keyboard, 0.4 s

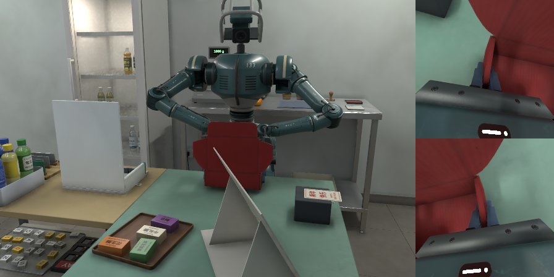R -4 523 1341, -15 76 -64, -98 -2 21, 10. L 202 520 1300, -13 74 -66, -98 2 22, 10. Base. Camera 559, 0 26 96, 100 1 0

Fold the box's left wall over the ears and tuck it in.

R> d68 r2 s26 e2 x1 L> d66 r1 s34 e2 x2
